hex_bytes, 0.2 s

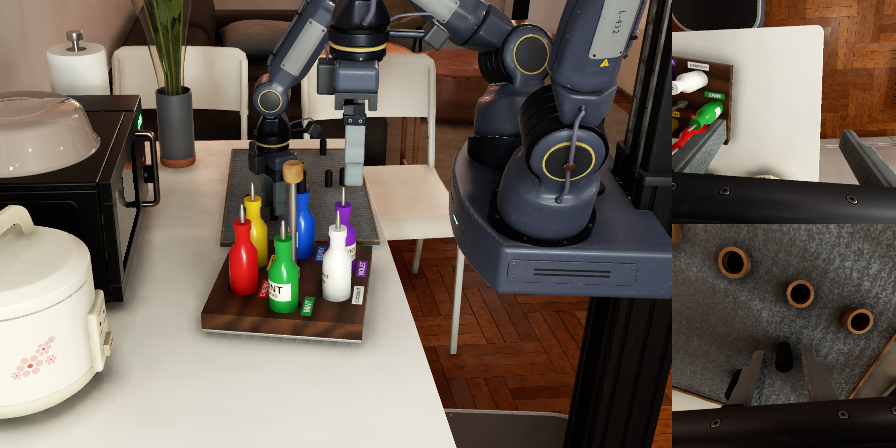R -108 695 1489, 0 100 0, 54 -1 -84, 34. L 30 364 925, 0 100 0, -3 0 -100, 110. Base. Camera 1474, 1 44 90, 100 -2 0

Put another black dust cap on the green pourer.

800804813800800800E9B800800800800800800000800800800
